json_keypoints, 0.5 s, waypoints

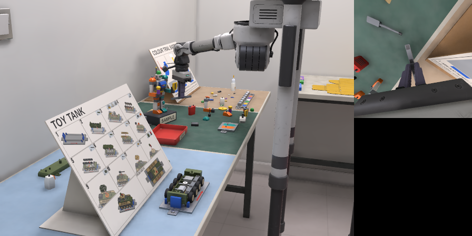R 664 -493 56, 1 0 -100, 76 -65 0, 10. Base. Camera 5 1373 520, 33 -90 -28, -94 -34 1
{"arm": {"points": [662.9, -493.4, 176.0, 652.2, -483.4, 56.0, 675.0, -503.1, 56.1]}, "base": [0.0, 0.0, 0.000]}

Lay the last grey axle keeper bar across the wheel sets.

{"arm": {"points": [675.0, -386.6, 308.1, 664.9, -378.0, 188.0, 687.2, -394.1, 188.2]}}
